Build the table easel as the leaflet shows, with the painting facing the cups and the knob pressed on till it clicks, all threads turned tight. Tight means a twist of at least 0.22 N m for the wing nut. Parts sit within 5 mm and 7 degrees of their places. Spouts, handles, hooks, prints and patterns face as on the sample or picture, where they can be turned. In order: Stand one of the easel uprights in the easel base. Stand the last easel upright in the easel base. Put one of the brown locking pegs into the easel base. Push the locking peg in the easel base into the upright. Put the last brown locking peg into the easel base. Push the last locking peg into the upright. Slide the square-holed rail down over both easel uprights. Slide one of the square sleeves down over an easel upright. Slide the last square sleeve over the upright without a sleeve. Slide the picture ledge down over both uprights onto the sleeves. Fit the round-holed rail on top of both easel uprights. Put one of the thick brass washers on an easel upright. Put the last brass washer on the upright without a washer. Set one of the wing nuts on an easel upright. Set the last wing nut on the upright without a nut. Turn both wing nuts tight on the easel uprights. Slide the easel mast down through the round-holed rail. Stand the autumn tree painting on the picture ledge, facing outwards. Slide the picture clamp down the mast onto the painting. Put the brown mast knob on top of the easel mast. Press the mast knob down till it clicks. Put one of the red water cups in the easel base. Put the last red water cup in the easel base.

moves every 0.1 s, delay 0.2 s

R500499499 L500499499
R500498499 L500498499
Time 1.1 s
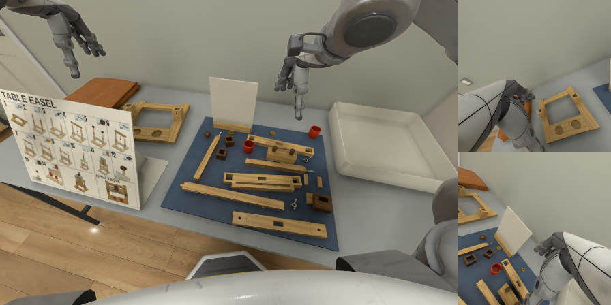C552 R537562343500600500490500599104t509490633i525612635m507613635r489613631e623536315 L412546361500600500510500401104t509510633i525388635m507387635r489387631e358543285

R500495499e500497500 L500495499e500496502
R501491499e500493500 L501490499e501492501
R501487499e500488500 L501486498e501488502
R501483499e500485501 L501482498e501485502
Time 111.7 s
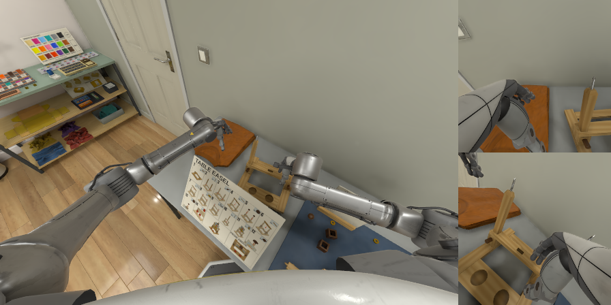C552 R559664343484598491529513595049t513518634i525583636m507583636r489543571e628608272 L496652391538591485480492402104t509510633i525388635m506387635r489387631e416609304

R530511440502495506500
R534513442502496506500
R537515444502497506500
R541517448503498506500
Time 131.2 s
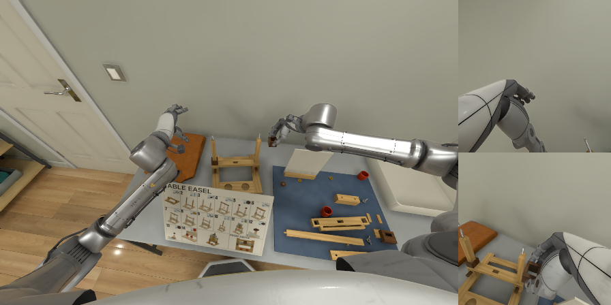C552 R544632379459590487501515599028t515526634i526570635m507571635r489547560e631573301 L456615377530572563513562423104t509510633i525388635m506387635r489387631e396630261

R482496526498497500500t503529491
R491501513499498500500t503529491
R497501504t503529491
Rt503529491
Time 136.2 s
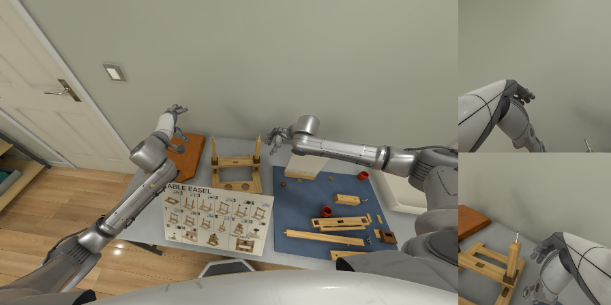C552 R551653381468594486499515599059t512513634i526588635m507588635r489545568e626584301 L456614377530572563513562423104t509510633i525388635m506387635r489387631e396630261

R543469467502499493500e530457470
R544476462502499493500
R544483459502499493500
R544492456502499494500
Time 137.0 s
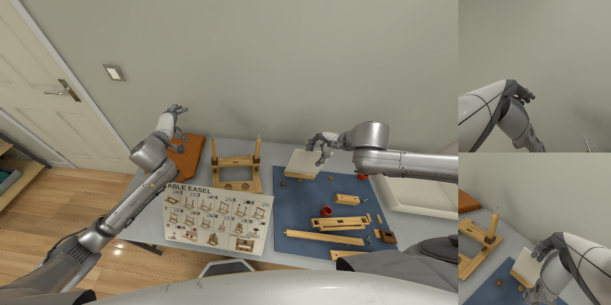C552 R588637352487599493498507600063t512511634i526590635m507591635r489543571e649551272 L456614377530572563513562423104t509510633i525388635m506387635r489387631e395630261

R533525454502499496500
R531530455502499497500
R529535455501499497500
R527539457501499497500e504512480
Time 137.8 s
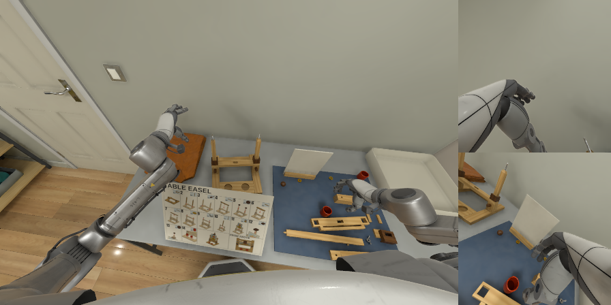C552 R615666314497600498497502600063t512511634i526590635m507591635r489543571e654549245 L456614377530572563513562423104t509510633i525388635m506387635r489387631e395630262

R510547478e494549473
R505536486501500499500e494537481
R502524493e495525490
R500511499e497513498
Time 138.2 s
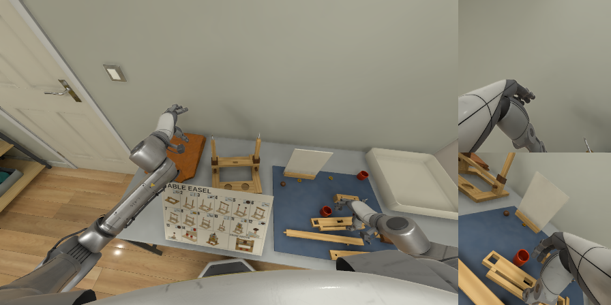C552 R620684305499600500497500600063t512511634i526590635m507591635r489543571e652564236 L456615377530572563513562423104t509510633i525388635m506387635r489387631e395630262

Re499504500
hold
hold
hold
hold
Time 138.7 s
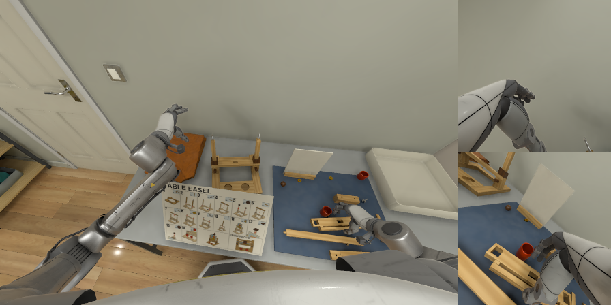C552 R621689305500600500497500600063t512511634i526590635m507591635r489543571e651571233 L456615377530572563513562423104t509510633i525388635m506387635r489387631e395630262

R499505500
R499512502
R500518502
R499520502
R499516501
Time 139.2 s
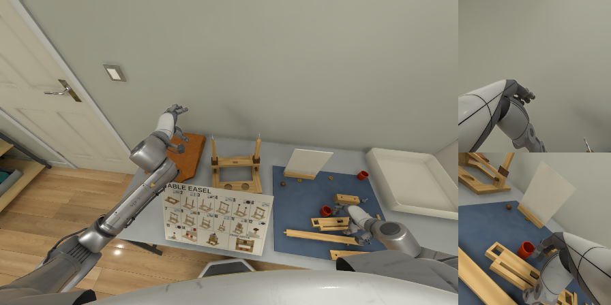C552 R621692305499600500497500600063t512511634i526590635m507591635r489543571e650577232 L456615377530572563513562423104t509510633i525388635m506387635r489387631e395630262

R499509500
R500503499
hold
hold
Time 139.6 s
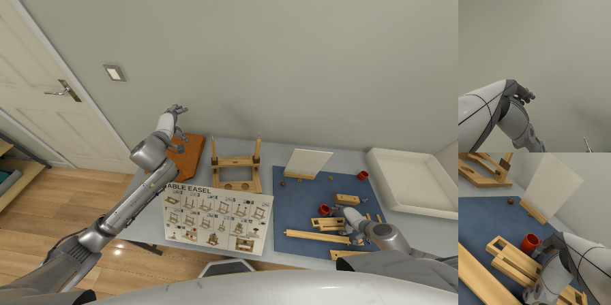C552 R621698306499600500497500600063t512511634i526590635m507591635r489543571e648582231 L456615377530572563513562423104t509510633i525388635m506387635r489387631e395630262

hold
Rt501505500i500496500m500497500
Rt501507500i500494500m500495500
Rm500495500
Rt501504500i500495500m500495500
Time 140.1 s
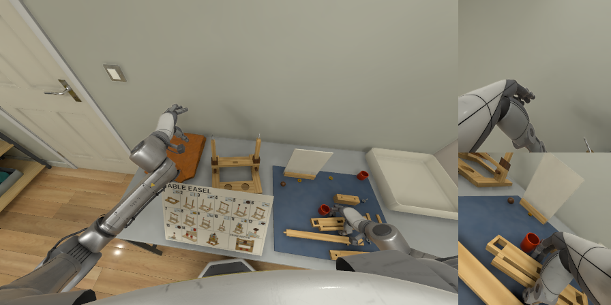C552 R621699306500600500497500600062t512512634i526589635m507591635r489543571e648582231 L456615377530572563513562423104t509510633i525388635m506387635r489387631e395630262

Rt500499500i500495500m500495500
Rm500495500
Ri500501500m500495500
Rm500495500
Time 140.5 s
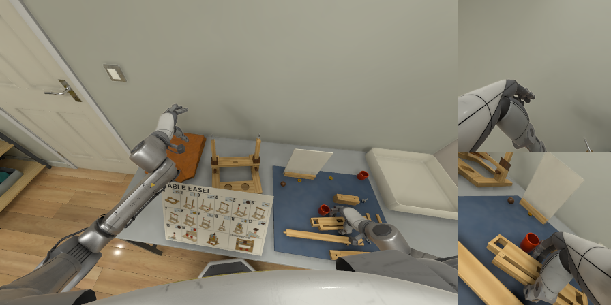C552 R621699306500600500497500600050t513517634i526583635m507584635r489543571e648582231 L456615377530572563513562423104t509510633i525388635m506387635r489387631e395630262

Rt500501500i499500500m500499500
Rt501514499i499493500m500495499r500500499
Rt502527495i499487498m500490496r500500497
Rt503535491i499484496m499484494
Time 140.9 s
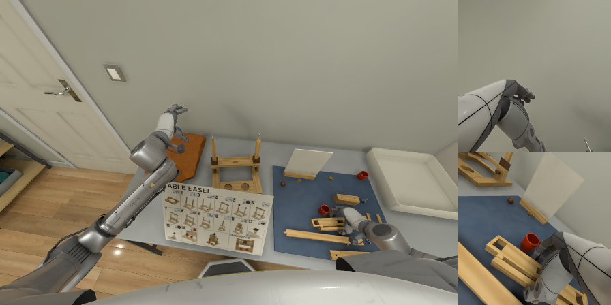C552 R621699306500600500497500600051t513514634i526583635m507580636r489543571e648582231 L456615377530572563513562423104t509510633i525388635m506387635r489387631e395630262

Rt503533491r500500497
Rt503534491i498482496m499482494r500500497
Rt503534491r500500497
Rt503534491r500500497
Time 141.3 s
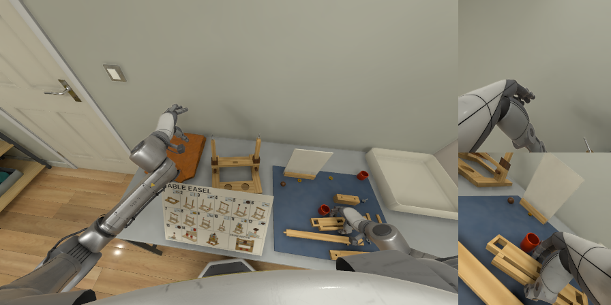C552 R621699306500600500497500600045t513519634i526580635m506580635r489543567e648582231 L456615377530572563513562423104t509510633i525388635m506387635r489387631e395630262

Rt503534491r500501497
R499498499t503534491i498483496r500501497
R499491499t503534491
R496481502t503535490r500501498
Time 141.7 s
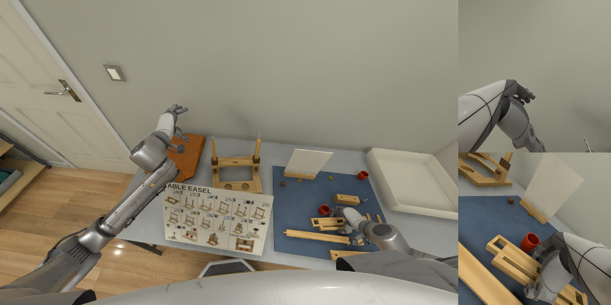C552 R621699306500600500497500600045t513518634i525579635m506579635r489544563e648582231 L456615377530572563513562423104t509510633i525388635m506387635r489387631e395630262

R486470510499500500500t502535490
R474462518497500499500t502534490r500501499
R465459524497500499500t502534491r500502499
R460461527497500500500t502534491
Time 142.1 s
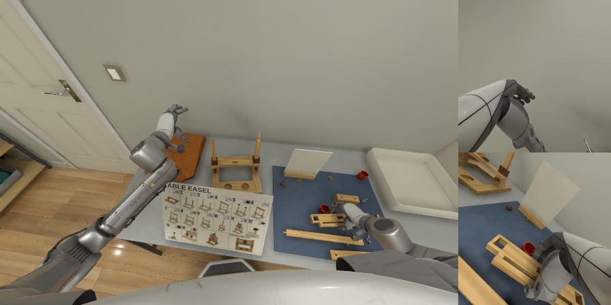C552 R615688310500600498497502600045t513518634i525579635m506579635r489545561e651571241 L456614378530572563513562423104t509510633i525388635m506387635r489387631e395630262

R457464529498500500500t502534491
R455465530t502534490
R454467530499500500500t502534490e494501536
R454468531498499500500t502534490
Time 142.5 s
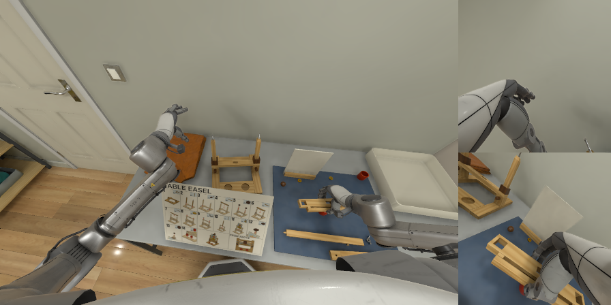C552 R598672322500600495497505600045t513518634i525579635m506579635r489547560e651566255 L456615377530572563513562423104t509510633i525388635m506387635r489387631e395630261

R453469532t502534491
R453470532499500500500t502534491
R452470532499500500500t501534491
R452470532499500500500t501534490
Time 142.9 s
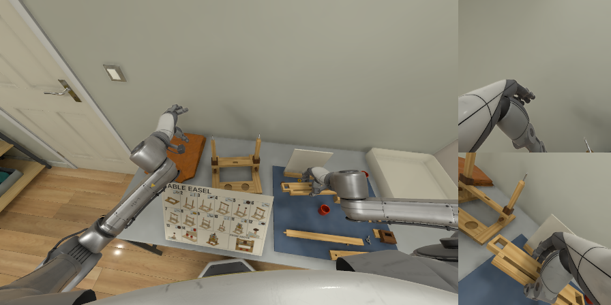C552 R581662334500600493496507600045t513518634i525579635m506579635r489547560e649568267 L456615377530572563513562423104t509510633i525388635m506387635r489387631e396630261

R452471532499500500500t501534490
R452472533499500500500t501534490e472512549
R451473533t501534491e468508551
R451474533499499500500t501534491e464508549
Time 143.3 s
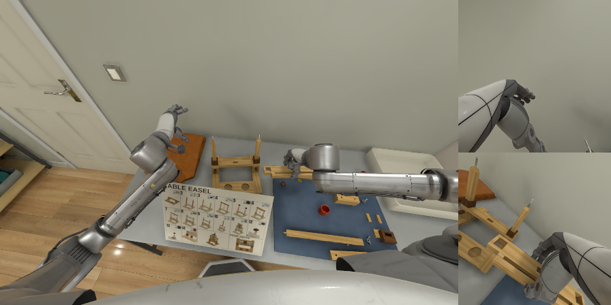C552 R561650348500600491497509600045t513518634i525579635m506579635r489547560e641575284 L456615377530572563513562423104t509510633i525388635m506387635r489387631e396630261

R451474532t501534491e460507547
R451475532499500500500t501534490i499483496e458504545
R451476533499500500500t501534490e454501544
R450477533499500500500t501534491e452497542
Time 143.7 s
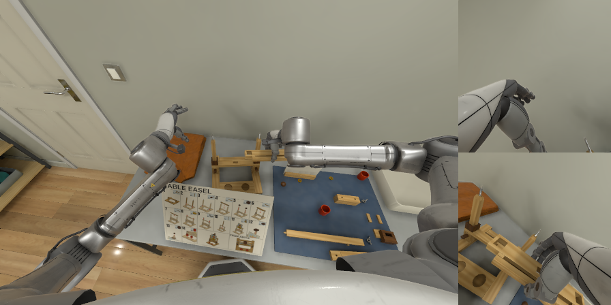C552 R539638364500599489496511599045t513518634i525579635m506579635r489547560e622578309 L456615377530572563514562423104t509510633i525388635m506387635r489387631e396630261

R450479533499500500500t501534491
R450481533499500500500t501534491
R451485531498500500500t501534490
R455491528498500500500t500534490
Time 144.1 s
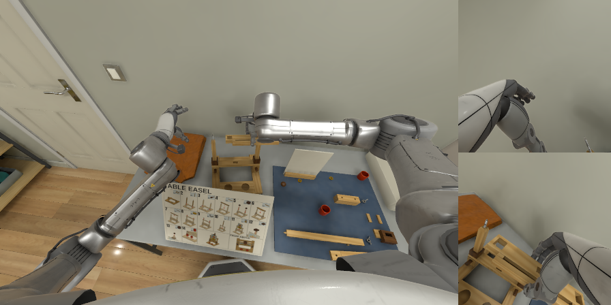C552 R520631377500599486496514599045t513518634i526579635m507579635r489547560e607577322 L456615377530572563514562423104t509510633i525388635m506387635r489387631e396630261

R467500519499500500500t500534491
R482507509500500500500t500534491
R494506502t500534491
Rt500534491
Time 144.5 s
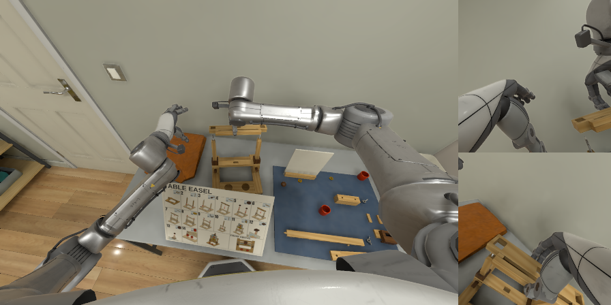C552 R504630387501598482496518598045t513518634i526579635m507579635r489547560e586577332 L456615377530572563514562423104t509510633i525388635m506387635r489387631e397630260

R502500499t500534491
Rt500534491m500482495
R500499499500500500500t500534491
Rt500534490
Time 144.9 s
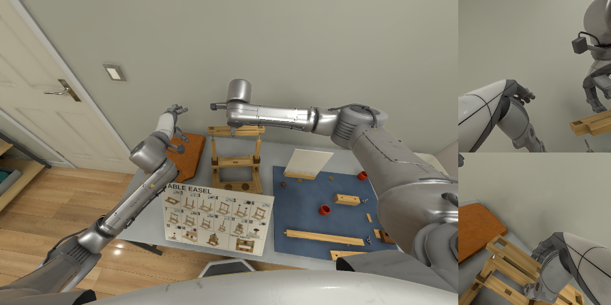C552 R503631387501599483496517598045t513518634i526579635m507579635r489547560e585577332 L456614377530572563514562423104t509510633i525388635m506387635r489387631e396630261

R501501498499500500500t500534491m499482494
R502507497498500499500t500534491
R502512497498499499500t500534491
R501514496498499499500t500534491
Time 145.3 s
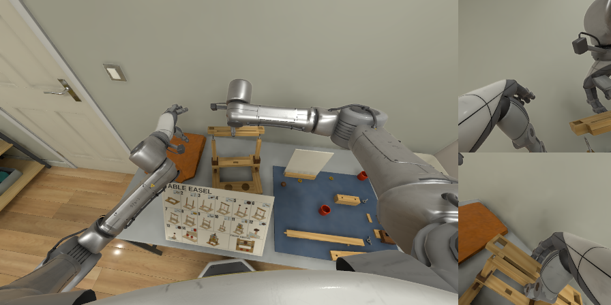C552 R503632387501598481496519598045t513518634i526579635m508580636r489547560e585578332 L456615377530572563514562423104t509510633i525388635m506387635r489387631e396630261

R501517496t500534491
R501521495t500534491e498509497
R501526493t500534491e498512496
R501530492t500534491e497516494
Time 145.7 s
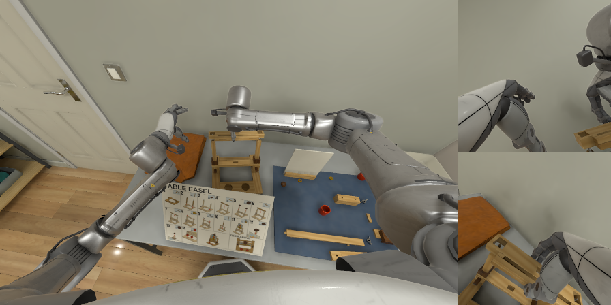C552 R504640386502598479495521598045t513518634i526579635m508580636r489547560e585581331 L456615377530572563514562423104t509510633i525388635m506387635r489387631e396630261

R500535492t500534491e496520492
R501539491t500534491e495522491
R501539491t500534491e496521491
R501536492t500534491
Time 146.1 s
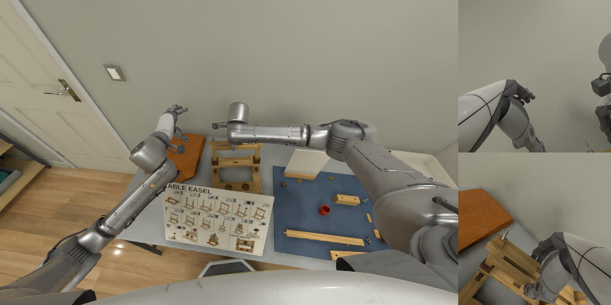C552 R504655383502598479496521598045t513518634i526579635m507579636r489547560e584589328 L456615377530572563514562423104t509510633i525388635m506387635r489387631e396630261

R500530493t500534491
R500523494t500534491
R501516496t500534491
R500510497t500534491
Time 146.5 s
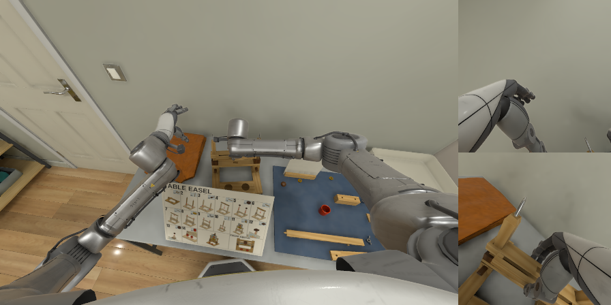C552 R504668380502598479496521598045t513518634i526579635m507579636r489547560e582595325 L456614377530572563514562423104t509510633i525388635m506387635r489387631e396630261

R501504498t500534491
Rt500534491
R501499499t500534491
R500499499t500534491
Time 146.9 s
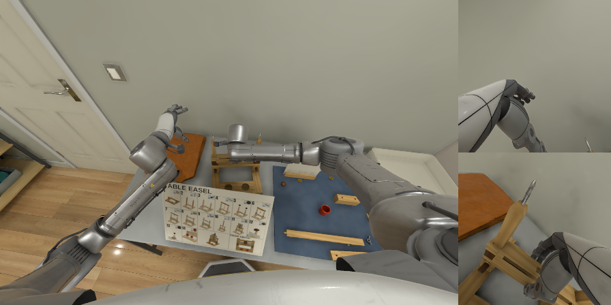C552 R504672380502598479496521598045t513518634i526579635m507579636r489547560e582598323 L456614377530572563514562423104t509510633i525388635m506387635r489387631e396630261

Rt500534491
Rt500518497i499491499m499491498
Rt500499500i500499500m500499500
Ri500501500m500501500
hold
R501495499t500501500i500501500m500501500
R500487501t500500499i500501500m500501500
R502476502500500501500t499496500i500505500m500505500
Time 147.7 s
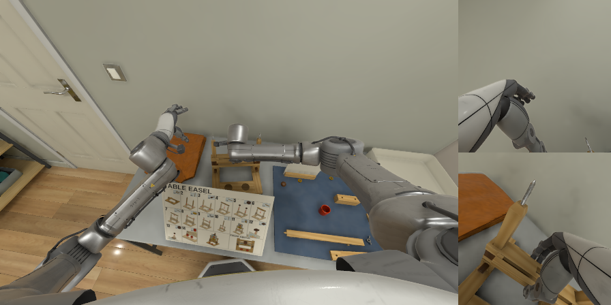C552 R504672380502598479495521598049t513516634i526581635m507581636r489547560e582598323 L456614377530572563514562423104t509510633i525388635m506387635r489387631e396630261

R505468500501500501500t499494500i500509500m500508499r500498505e512483506
R515470490501499503500m500508499
R530480476501498506500t500498500r500499506
R542491464501497508500r500499506
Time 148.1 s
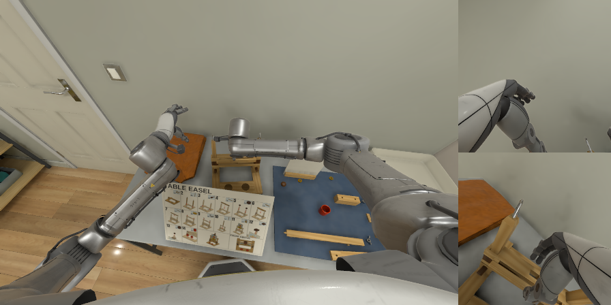C552 R505661380501598481495519598060t512511634i526588635m507588635r489546563e588592324 L456614377530572563514562423104t509510633i525388635m506387635r489387631e396630261

R548500457501496508500t500501500r500499505
R549505455501496508500r500499504e560496458
R550508455500497507500r500499502
R549509455500498506500
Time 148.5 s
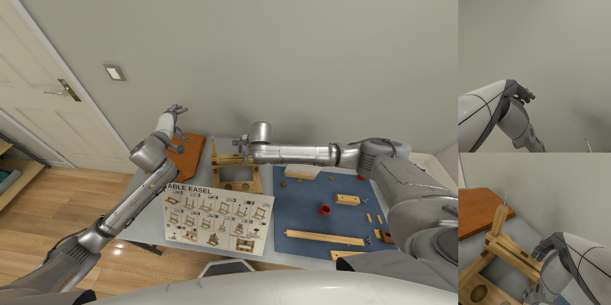C552 R519658368492598483489516598064t512511634i526590635m507591635r489544569e607592314 L456614377530572563513562423104t509510633i525388635m506387635r489387631e396630261

R549510456500498505500
R549511456500498504500i499500500
R549511457500499503500
R549511457500499503500e534476452
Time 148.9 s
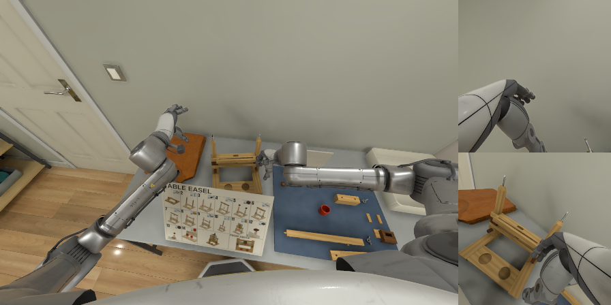C552 R542662348484597484484514598063t512511634i526590635m507591635r489543571e634587288 L456615377530572563513562423104t509510633i525388635m506387635r489387631e396630261

R549511458e529473454
R549512458500500502500e525473453
R548512459501501501500e520475454
R549512459
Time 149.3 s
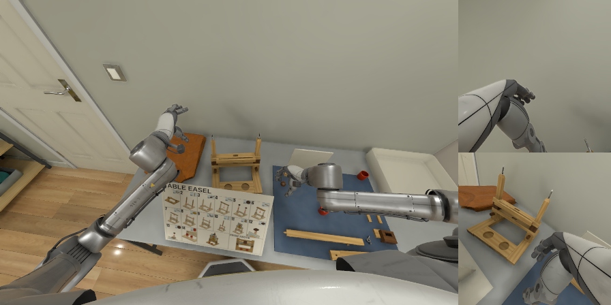C552 R562667330480597484482512598063t512511634i525590635m507591635r489543571e646577267 L456614377530572563513562423104t509510633i525388635m506387635r489387631e395630261

R549512459501501500500
R549512459501502499500
R549512460501503498500
R549512461501503497500
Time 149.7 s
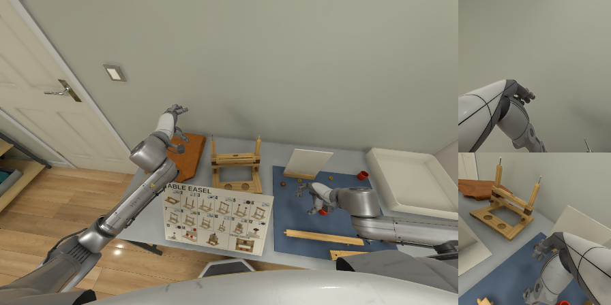C552 R580671316479597486483511598063t512511634i525590635m507591635r489543571e651569253 L456615377530572563513562423104t509510633i525388635m506387635r489387631e395630261

R549513461502503497500
R550513462502504496500
R551513462502505495500
R551513462503505494500
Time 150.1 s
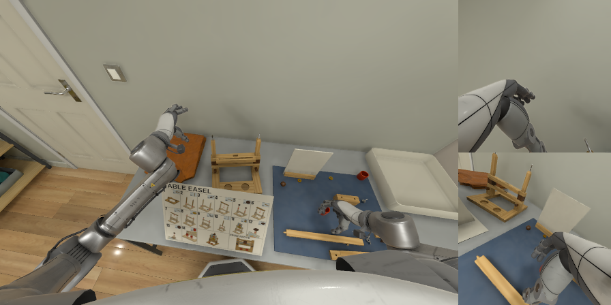C552 R601676299482598489487509599063t512511634i525590635m507591635r489543571e652564231 L456615377530572563513562423104t509510633i525388635m506387635r489387631e395630262

R551513462503506493500
R550514464503507492500
R547514467504507492500
R538514472504507492500
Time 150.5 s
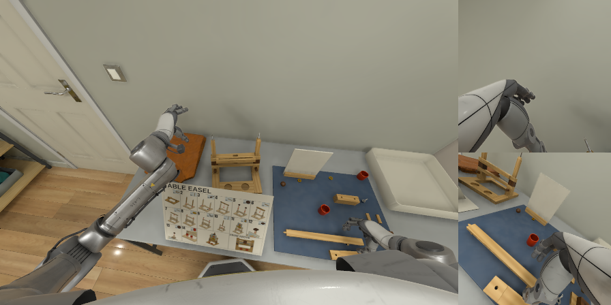C552 R623682284489599493494507600063t512511634i525590635m507591635r489543571e646567206 L456615378530572563513562423104t509510633i525388635m506387635r489387631e395630262

R526513481504506494500
R513509491503504496500
R504504497
hold
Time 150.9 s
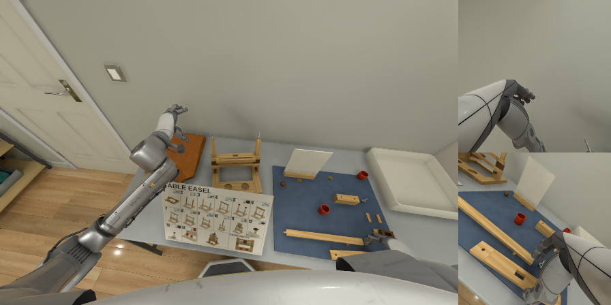C551 R641688273499600499505501600063t512511634i525590635m507591635r489543571e633578187 L456615378530572563513562423104t509510633i525388635m506387635r489387631e395630262

R499499500
hold
hold
hold
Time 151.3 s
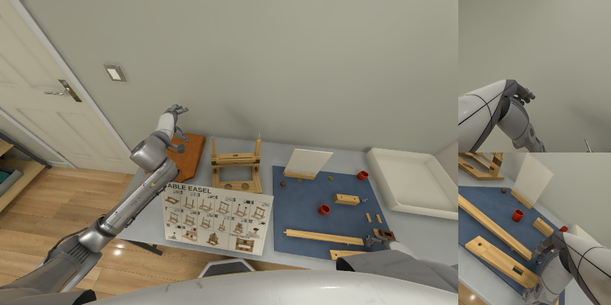C552 R641689272500600500506500600063t512511634i525590635m507591635r489543571e632579186 L456615378530572563513562423104t509510633i525388635m506387635r489387631e395630262

R498498499
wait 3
Rt501504500i500496500m499497500
R499500499t501505500i500495500m499495500
R499503499t501505500i500495500
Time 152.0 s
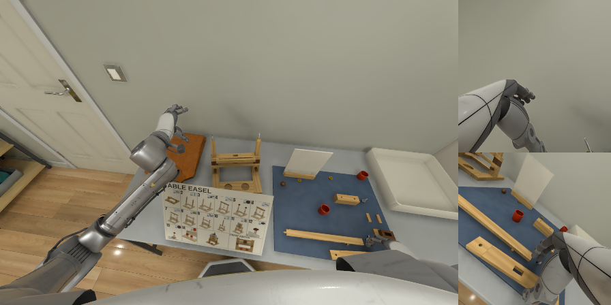C552 R641689272500600500506500600062t512512634i525589635m507590635r489543571e633579186 L456615378530572563513562423104t509510633i525388635m506387635r489387631e395630262

R499507498t501504500i500495500m500495500
R499513498t500503500i500498500m500499500
R500517498t501514498i500493499m500494499r500500498
R500517498t500501500i500499500m500498500r499500500
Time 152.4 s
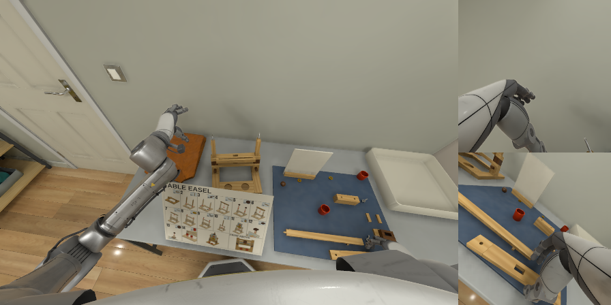C552 R641691272500600500506500600051t513517634i525584635m507585635r489543571e632580186 L456615378530572563513562423104t509510633i525388635m506387635r489387631e395630262

R499514498t500507500i500496500m500495500r500500499
R499509498t499494501i500503501m500501501r500500501
R499504499
R499501499
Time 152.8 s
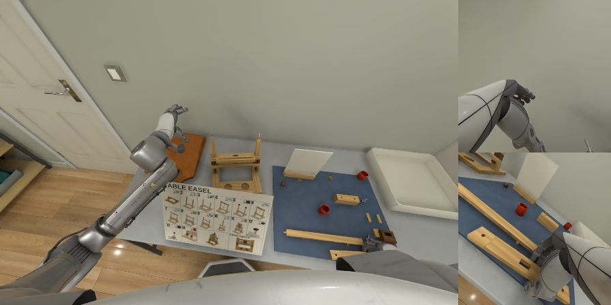C552 R641699272500600500506500600041t514524634i525580635m506581635r489543570e628588187 L456615378530572563513562423104t509510633i525388635m506387635r489387631e395630262

R499500499
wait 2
Rt501504500i500495500m500496500
Rt501505500i500494500m500495500
Ri500494500m500495500
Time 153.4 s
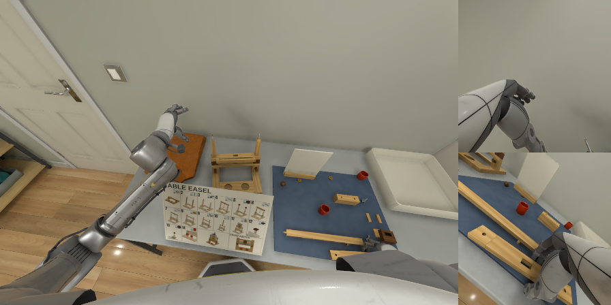C552 R641699272500600500506500600047t513519634i525583636m507582635r489543571e628589187 L456615378530572563513562423104t509510633i525388635m506387635r489387631e395630262

Rt501504500i500493499m500495499
Rt501503500i500493499m500494499
Rt501503500i500494500m500495500
Rt501503500i500501500m500496500
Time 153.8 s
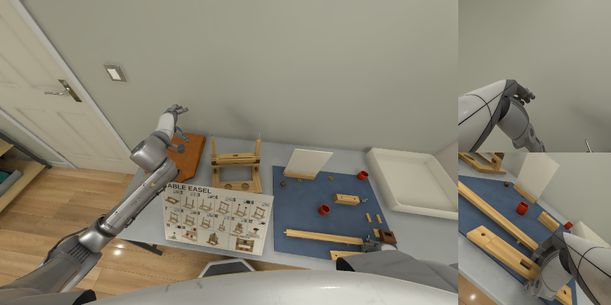C552 R641699272500600500506500600035t514525634i525575636m506576635r489543571e628589187 L456615378530572563513562423104t509510633i525388635m506387635r489387631e395630262

Rt500501500i500499500m500501500
Rt501509498i500495498m500497498r500500499
Rt501518495i499490497m500492497r500500497
R500498499t502524493i499488497m500489496
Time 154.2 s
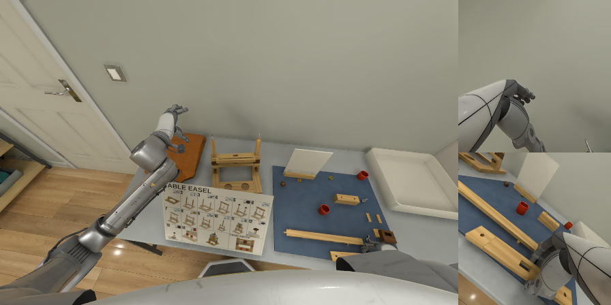C552 R641699272500600500506500600032t514525634i525574636m506574635r489543571e628589187 L456615378530572563513562423104t509510633i525388635m506387635r489387631e395630262

R499490500t502522493r500500497
R497480502t502523494i498488497m499489496r500500497
R488469511499499500500t502522494r500500497
R477463521498499499500t502522494r500500497
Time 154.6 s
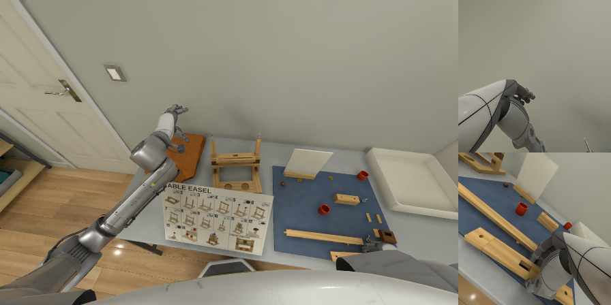C552 R641697272500600500506500600029t515528633i526572635m507573634r489543567e629588187 L456615378530572563513562423104t509510633i525388635m506387635r489387631e395630262

R465464532t502523494r500501497e540455545
R459470538499499499500t502523494r500501497e537464558
R456474541499498499500t502523494r500501497e530474564
R455476541t501523493r500501498e521485562
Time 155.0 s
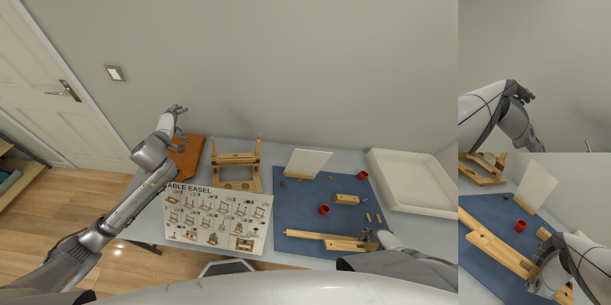C552 R628681285502600498505502600029t515528634i525572635m506572634r489544563e645568204 L456614378530572563513562423104t509510633i525388635m506387635r489387631e395630262

R455477540498499500500t501523493e514494557
R455477540t501523493r500502499e508502554
R455478540499499499500t501523493e504510548
R455477541499499499500t501522493
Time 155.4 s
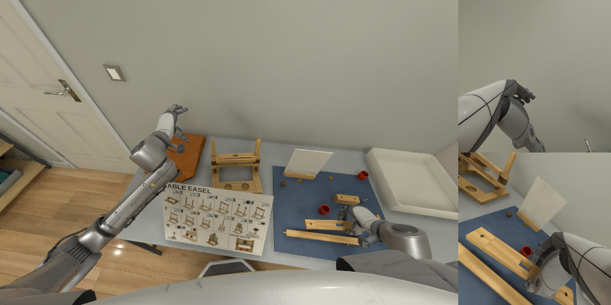C552 R609672302503600495503505600029t515528634i525572635m506572634r489546561e652565228 L456614377530572563514562423104t509510633i525388635m506387635r489387631e395630262

R454478541t501522493
R454477541499499500500t501522493
R454477541499499500500t501522494
R454476541499499500500t501522494
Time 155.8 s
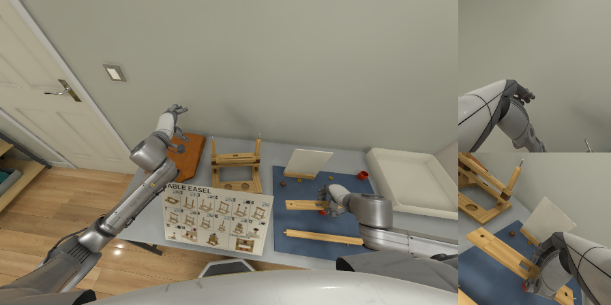C552 R591664319504600494503506600029t515528634i525572635m506572634r489547560e650575245 L456615377530572563513562423104t509510633i525388635m506387635r489387631e395630262

R454476541t501522494
R454476541499499500500t501523494e477527554
R454476540t501523494e473523556
R454475540499499501500t501523493e469520556
